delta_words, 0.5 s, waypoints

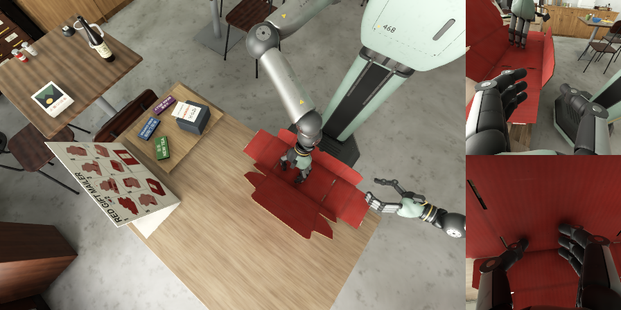R 193 870 258, -8 96 -26, 81 -9 -58, 49, tips 0 -34 145, 23 33 147, 0 33 146, -23 33 146. L 484 830 173, -75 34 57, 61 0 79, 55, tips 0 37 145, 23 -35 146, 0 -35 147, -23 -35 147. Base. Camera 894, -6 93 36, 100 6 0

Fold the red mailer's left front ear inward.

R down 17 away 2 ccw 1 tipright 1 open 6t500494502i500507502m500500500r500500500 L right 27 down 31 away 71 tipaway 3 tipleft 3 close 1t500500500i500500500 B500500500
